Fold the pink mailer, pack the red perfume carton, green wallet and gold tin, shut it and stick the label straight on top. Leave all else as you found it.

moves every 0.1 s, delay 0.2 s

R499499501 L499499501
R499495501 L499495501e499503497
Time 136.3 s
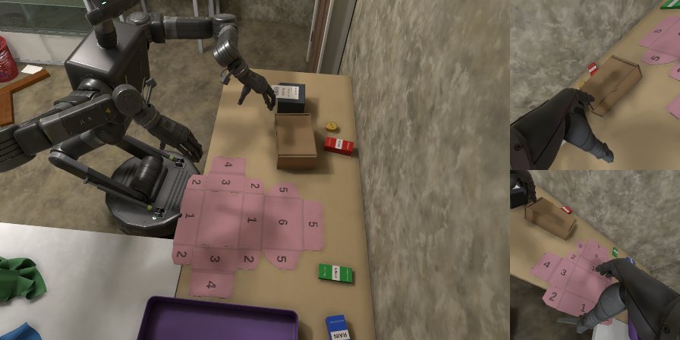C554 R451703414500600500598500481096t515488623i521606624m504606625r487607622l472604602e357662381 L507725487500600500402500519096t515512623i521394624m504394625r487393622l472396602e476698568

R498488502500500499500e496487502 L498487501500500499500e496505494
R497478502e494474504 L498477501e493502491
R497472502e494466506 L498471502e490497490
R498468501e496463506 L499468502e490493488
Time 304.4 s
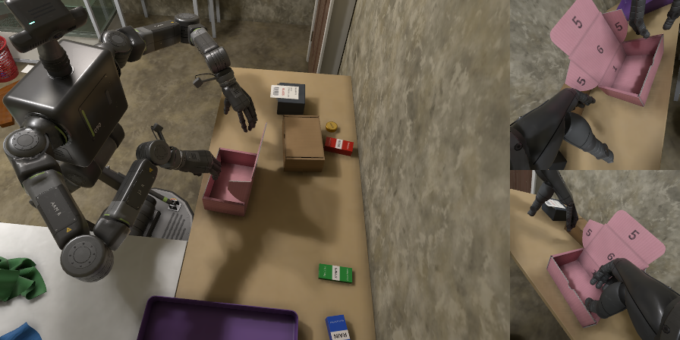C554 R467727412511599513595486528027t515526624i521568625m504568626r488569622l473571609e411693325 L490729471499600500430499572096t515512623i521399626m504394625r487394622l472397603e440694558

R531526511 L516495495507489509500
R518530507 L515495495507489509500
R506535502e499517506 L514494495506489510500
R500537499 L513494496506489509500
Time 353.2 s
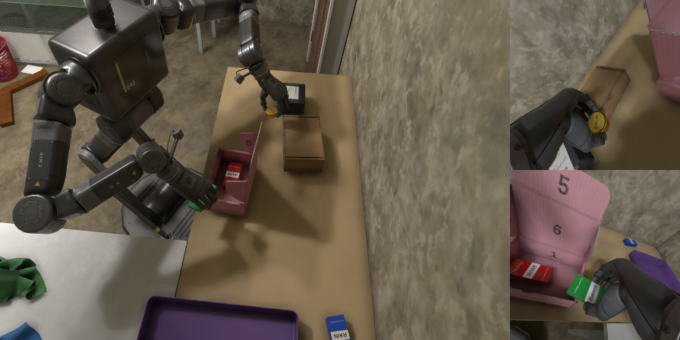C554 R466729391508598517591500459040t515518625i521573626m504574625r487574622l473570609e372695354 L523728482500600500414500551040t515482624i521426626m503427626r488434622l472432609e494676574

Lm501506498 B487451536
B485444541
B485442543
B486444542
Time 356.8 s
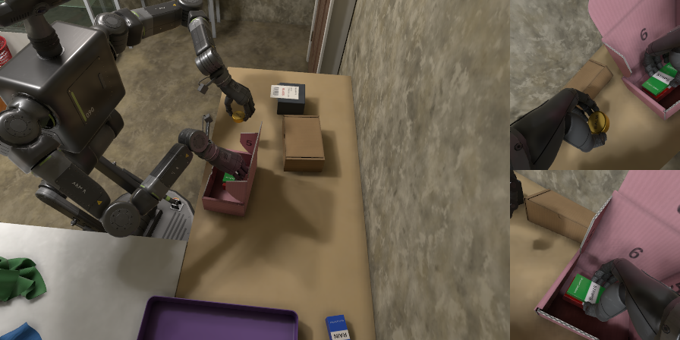C554 R487748428503598518598500481040t515518625i521573626m504574625r487574622l473570609e414713361 L492728475500600500405500532040t515482624i521427626m504427626r488434622l472432609e444676559

R499500499
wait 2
Rt500506499i500497499m500498499r500499500 L496499499
Rt499500500i500499500m500499500r500500501 L493499499
Rt500499500i500501500m500501500r500501500l500501500 L492500499
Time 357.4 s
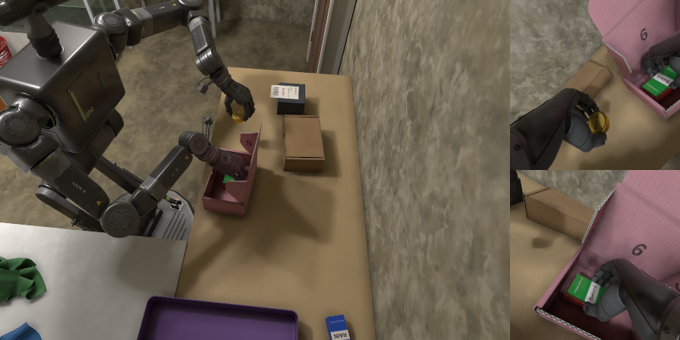C554 R487750428504598518598500481040t515518625i521573626m504574625r487574622l473570609e413714361 L492728475500600500405500532040t515482624i521427626m504427626r488434622l472432609e444676559

Rt500499500i500502500m500502500r500502500l500502500 L492500498
Rt500498500i500502500m500503500r500503499l500503500 L492500498
R499496499t500497500i500503500m500503500r500504500l500504500 L491500498
R499484499t500493500i500508500m500508500r500508500l500513500 L492500499
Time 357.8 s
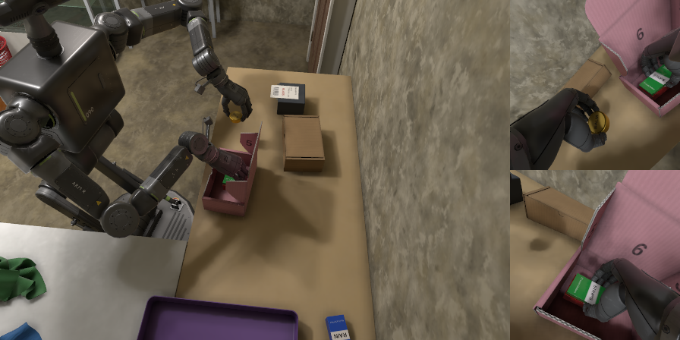C554 R487750428503598518598500481044t515516625i521575626m504575625r487575622l473571609e413714361 L489728475500600500405500532040t515482624i521427626m504427626r488434622l472432609e444676559

R497469499i500508500r500507500l500513500 L492500499
R489460499t500496500 L492499499
R477460498t500499500 L491500499500501500500
R463469495e496496486 L491500499
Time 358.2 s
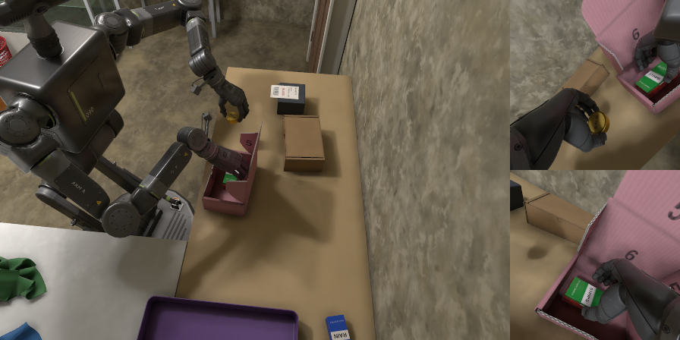C554 R487743428504598518598500481058t515510625i521583626m504583625r487583622l473584609e414712360 L486729475500600500405500532040t515482624i521427626m504427626r488434622l472432609e443676560

R453480491e489500481 L491500498
R456489479499498501500 L491499498
R467493466497495501500 L492499498
R479495453496493500500 L492500498
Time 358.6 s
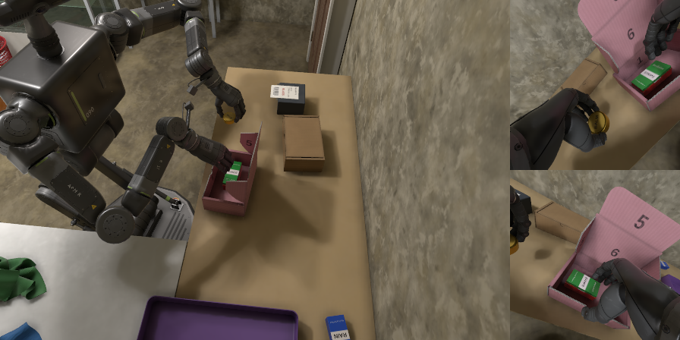C554 R472732426504598518598499481059t515509625i521584626m504584625r487584622l473586609e413710355 L483729475500600500405500533040t515482624i521427626m504427626r488434622l472432609e442676560

R486496446496492500500 L492500498
R488497443495491501500e464479452 L492500499
R488497443495491501500 L491500495
R489496443495491500500 L488501477500499500500
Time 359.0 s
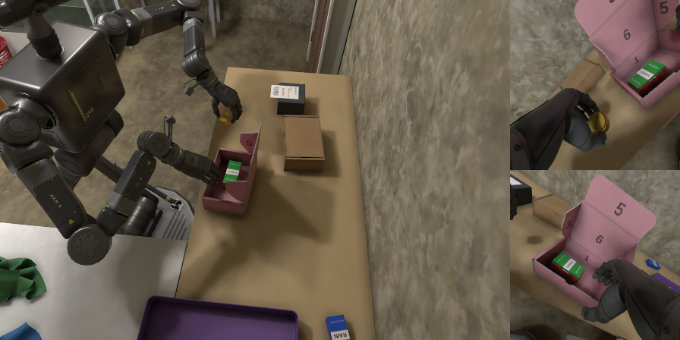C554 R464730407503599514600499490059t515509625i521584626m504584625r487584622l473586609e402708340 L480729474500600500406500533040t515482624i521427626m504427626r488434622l472432609e442677560

R489497443495491500500 L486502457500497500500
R489497443495491500500 L485501444500496500500e543526444
R489497442495491500500 L485501442501496500500e541524436
R489496443496491500500 L487500442501496500500e535521433
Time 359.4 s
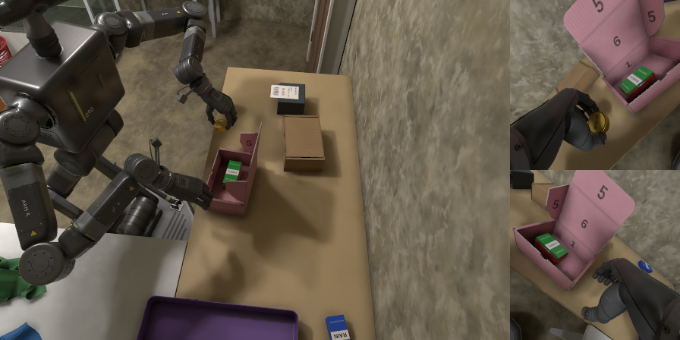C554 R460729388501600507600499502059t515509625i521584626m504584625r487584622l473586609e385698324 L476730467500600499405500531040t515482624i521427626m504427626r488434622l472432609e448681554

R490496448496492500500 L489500443500496500500e527518432
R492497466497495500500 L492500442500497500500e522515431
R497498486 L494500442500497500500e516511433
L496500443500497500500e510508434
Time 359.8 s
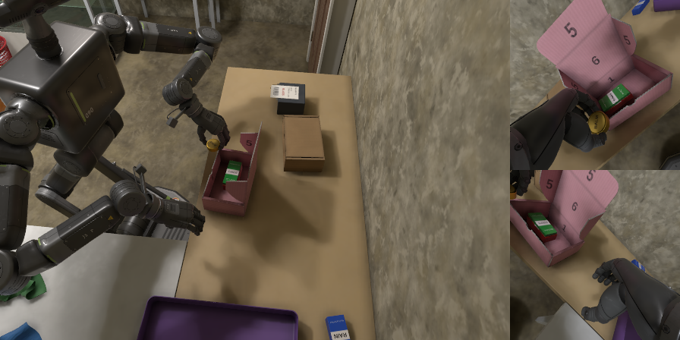C554 R455728365500600501599500514059t515509625i521584626m504584625r487584622l473586609e368686314 L471731443500600500403500526040t515482624i521427626m504427626r488434622l472432609e462690528

L497500443e505505436
R499500502 L496500443499498499500e501503439
L496499446499498499500e497501442
L497498465e496500463
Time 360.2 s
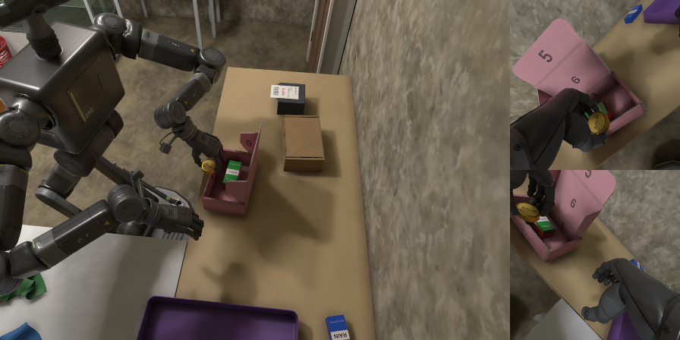C554 R455728361500600500599500515059t515509625i521584626m504584625r487584622l473586609e365685313 L469731417499600501402499522040t515482624i521427626m504427626r488434622l472432609e466693501

L498499487499499500500e498500485
hold
hold
hold
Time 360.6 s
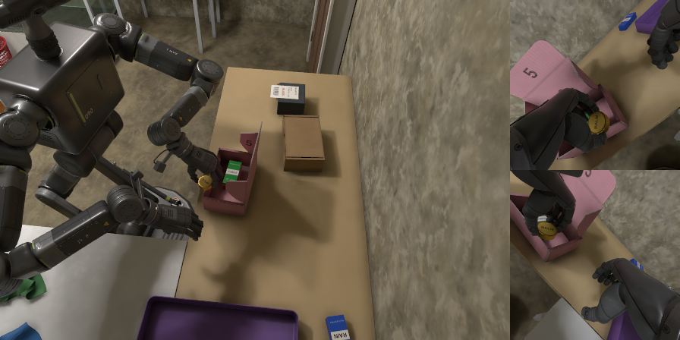C554 R454728361500600500599500515059t515509625i521584626m504584625r487584622l473586609e365685313 L467731405500600500402500520040t515482624i521427626m504427626r488434622l472432609e465693485

hold
hold
L500498501
L500498502
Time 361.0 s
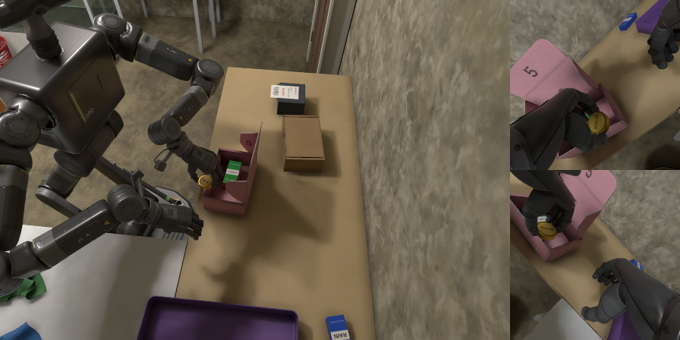C554 R454728362500600500599500515059t515509625i521584626m504584625r487584622l473586609e365685313 L467731405500600500402500519040t515482624i521427626m504427626r488434622l472432609e465694486

hold
hold
hold
L517502500
L533507499t501488499i499507499
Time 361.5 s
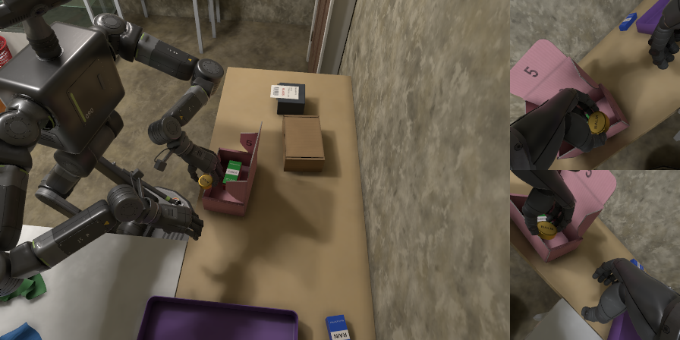C554 R454728362500600500599500515059t515509625i521584626m504584625r487584622l473586609e365685313 L468731405500600500402500520040t515482624i521427626m504427626r488434622l472432609e465693486

L538515499
L528523499500500500500
L517533499
L508540499e493514499
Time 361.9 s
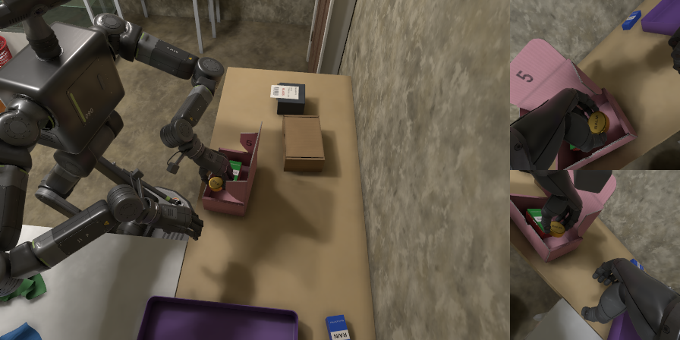C554 R454728361500600500599500515059t515509625i521584626m504584625r487584622l473586609e365685313 L476733405500600500402500519040t515483624i521427626m504427626r488434622l472432609e466693488

L502540499e492515498
L501535499e493513498
R500499501 L500526500
L499518501
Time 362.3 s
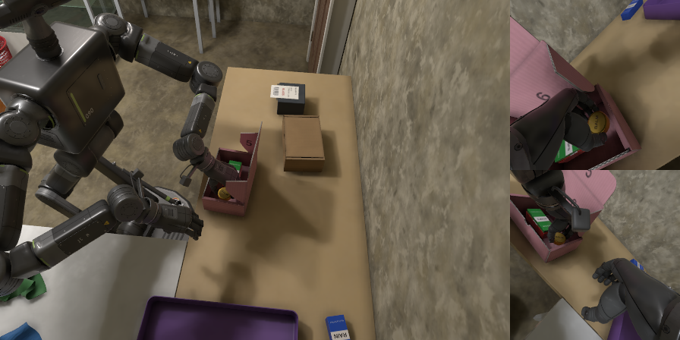C554 R454728362500600500599500515059t515509625i521584626m504584625r487584622l473586609e365685313 L482747404499600500402499519040t515483625i521427626m504428626r488434622l472432609e463698488

L499508501
hold
hold
hold
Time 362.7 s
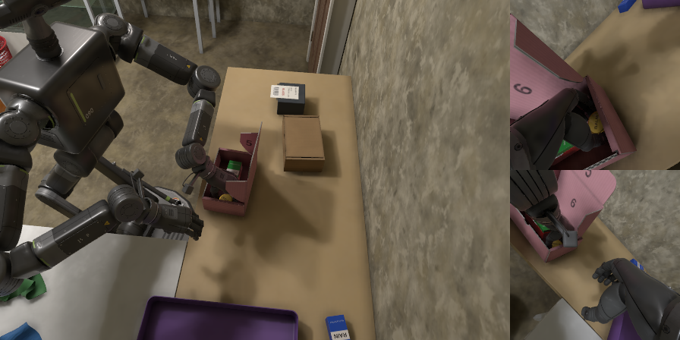C554 R455728361500600500599500515059t515509625i521584626m504584625r487584622l473586609e366685313 L483757403500600500402500520040t515483625i521427626m504428626r488434622l473432609e461702488

Le506489498
Le511478496
L500500501e513471494
Le511470492
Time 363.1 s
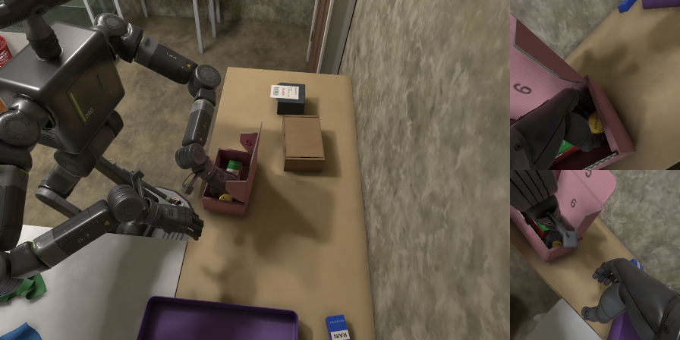C554 R455728361500600500599500515059t515509625i521584626m504584625r487584622l473586609e366685313 L482757403500600500402500519040t515483625i521427626m504428626r488434622l473432609e462701488

Le510472492
hold
hold
hold
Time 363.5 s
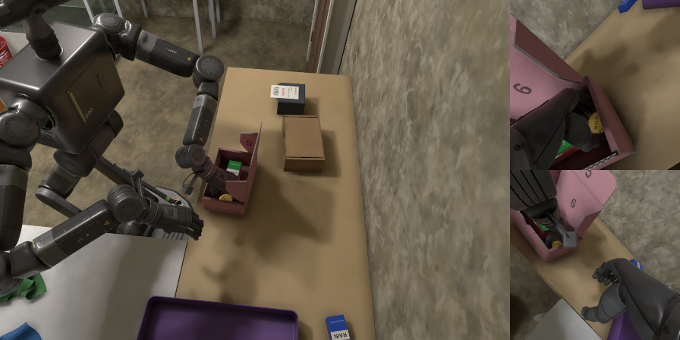C554 R455728361500600500599500515059t515509625i521584626m504584625r487584622l473586609e365685313 L483757403500600500402500519040t515483625i521427626m504428626r488434622l473432609e467689485

hold
R500500507505502500500t500503500i500498500m500497500r500497500l500497500 Lt500491499i500505499m501503500l499500500
R501501512510505501500t500505500i500496500m500496500r500496500l500496500 Lt500497500i500502500m500501500
R502502515513507501500i500496500m500496500 Lt500501500i500499500m500499500l500499500
R503502515513507500500t500504500i500498500m500499500 Lt500501500i500499500r500498500l500498500
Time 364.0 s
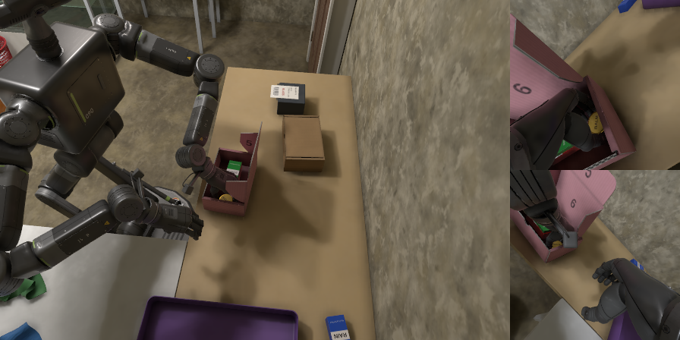C554 R455728362500600500599500515059t515510625i521584626m504584625r487584622l473586609e365685313 L483757403500600500402500520040t515483625i521427626m504428626r488434622l473432609e467688485

R502502514513507500500t501512498i500494499m500497499 Lt500502500i500498500m500498500r500497500l500497500
R501501513513507500500t500503500i500498500m500499500 L499496501t500502500i500498500m500498500r500496500l500497500
R501500511513506500500t500497500i501500500 L499482501t500505500i500495500m500494500r500493500l500493500e503489500
R501501511513506500500i500502500 L498466501t500508500i500490500m500489500r500488500l500483500e506480501
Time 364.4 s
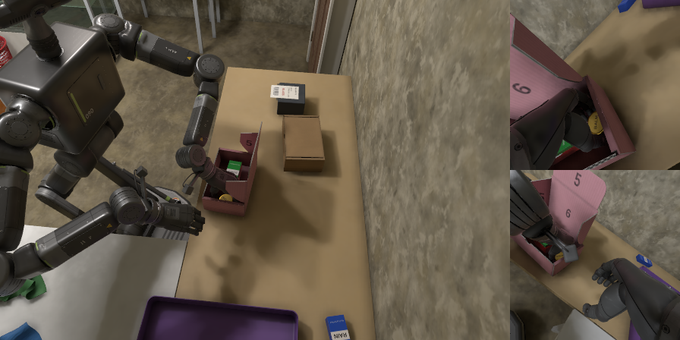C554 R456729368501598518600498506050t515515625i521580626m504580625r487580622l473582609e365688314 L483757403500600500402500519044t515485625i521425626m504426626r488433622l473431609e467688485

R501501510513507501500m500501500 L496450503t500512499i500486499m500485499r500482500l500482499e508473504
R500502511513507501500 L490444507t500515499i500484499m500484499r500483501l500484497e508472507
R501500512513507500500 L472452514t500515500i500483500m500483500r500482500l500487495e506477510
R501501512513506500500 L455467523t500514499i500488500m500484500r500481499l499488495
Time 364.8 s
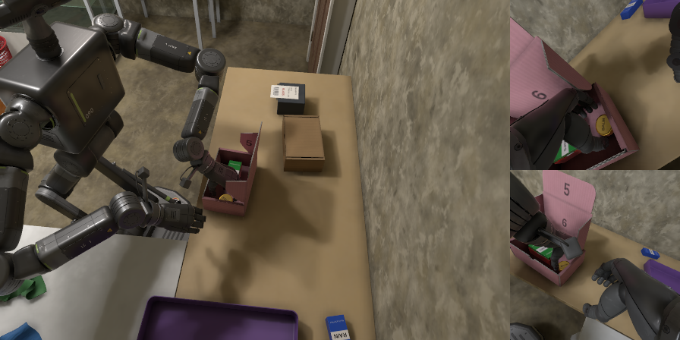C554 R456730373503593537600499496049t515515624i521579625m504579625r487580622l473582609e364689315 L482746403500600500402500519063t515493625i521415626m504415626r488419622l473413610e469681486

R501501512513506500500 L452474535501500502500m500490500r500486499l499490495
R501503512513506500500 L461471546501500504500t500504499i500497499
R503503513512506500500 L473466555501500507500e502483542
R507504513510506500500 L482463558502500509500e500479550
